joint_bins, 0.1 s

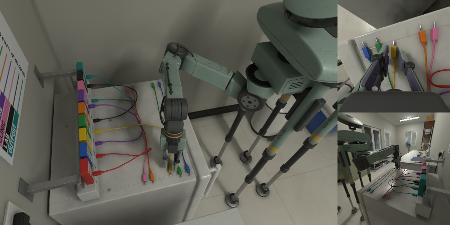R joints 46 97 -72 122 104 -86 5, 619 167 37, 7 25 -97, 96 -29 0, 22. Torso joints 576. Base. Camera 761 526 821, -20 -59 -78, -96 26 5

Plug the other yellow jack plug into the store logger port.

129 127 127 129 127 128 128 47 128 128 128 128
